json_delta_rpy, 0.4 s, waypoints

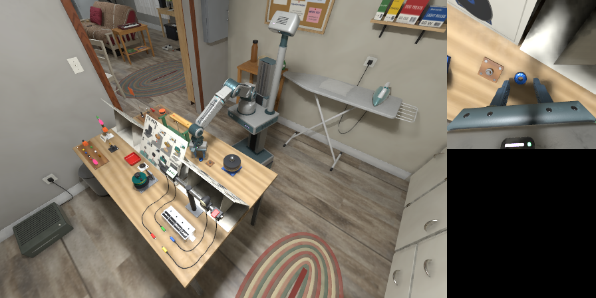R 670 194 864, 0 1 -100, 71 -70 -1, 48. Base. Camera 1063 966 1811, -42 -55 -72, -79 62 -1

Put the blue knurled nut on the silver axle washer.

{"arm": {"position": {"x": -1.9, "y": 1.2, "z": -31.7}, "rotation": {"roll": 0.0, "pitch": 0.0, "yaw": -0.4}}, "base": {"forward": 0.1, "left": 0.0, "turn_left": 0.0}}
